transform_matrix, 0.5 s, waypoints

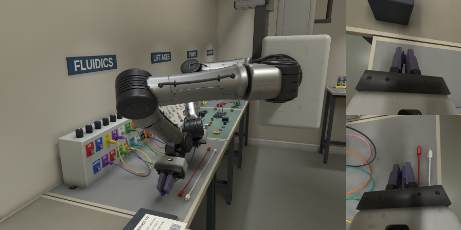R 361 -115 74, 15 -79 -60, -99 -16 -3, 13. L 350 306 67, 3 80 -60, 100 -4 0, 13. Base. Camera 52 976 494, 35 -90 -25, -93 -36 -2
right matrix: 0.069 -0.987 0.146 0.361 -0.598 -0.158 -0.786 -0.115 0.798 -0.033 -0.601 0.074; gripper: 0.013
left matrix: 0.017 0.999 0.031 0.350 0.599 -0.035 0.800 0.306 0.800 0.005 -0.599 0.067; gripper: 0.013
base: 0.000 0.000 0.000

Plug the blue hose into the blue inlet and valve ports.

right matrix: 0.293 -0.748 0.596 0.417 -0.562 -0.639 -0.526 -0.049 0.774 -0.181 -0.607 0.143; gripper: 0.000
left matrix: 0.339 0.832 0.440 0.421 0.511 -0.555 0.656 0.298 0.790 0.003 -0.613 0.105; gripper: 0.000
base: 0.000 0.000 0.001
